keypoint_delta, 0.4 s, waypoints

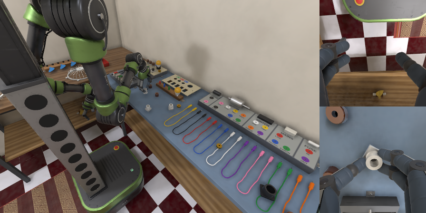R -102 561 838, -2 100 -2, -66 -3 -75, 14, tips 0 -17 145, 12 16 147, -12 13 146. L -505 788 801, 0 100 0, -84 0 -54, 69, tips 0 44 145, 12 -42 147, -12 -42 147. Base. Camera 1413, 0 65 76, 100 0 0

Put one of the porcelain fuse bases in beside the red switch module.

R444458574490499492513500509t500510496i500489496m500493497 L500500500496500498503500503t500501500i500500500m500500500 B500500500
